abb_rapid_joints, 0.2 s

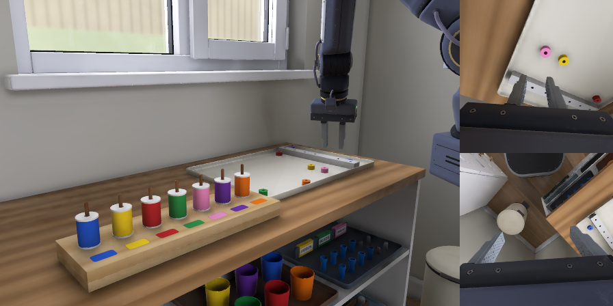R joints -45 27 -9 101 -13 64 43, 377 -10 291, 0 0 -100, 0 100 0, 110. L joints 31 35 10 114 -39 19 -19, 439 307 82, 22 -13 -97, 49 87 0, 31. Torso joints 541. Base. Camera -527 665 289, 97 -8 -23, -8 -100 0
T_ROB_R: MoveAbsJ [-44.7,27.3,-9.3,101.5,-13.2,64.2,43.0], vmax, fine, tool0;
T_ROB_R: g_MoveTo 110.0;
T_ROB_L: MoveAbsJ [30.7,34.6,10.0,113.9,-39.1,18.9,-19.2], vmax, fine, tool0;
T_ROB_L: g_MoveTo 31.1;
Set_torso [540.6];
Set_base [0.0,0.0,0.0];

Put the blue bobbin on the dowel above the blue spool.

T_ROB_L: MoveAbsJ [27.3,40.4,12.7,108.3,-40.5,22.4,-22.9], vmax, fine, tool0;
Set_base [0.0,0.1,0.0];
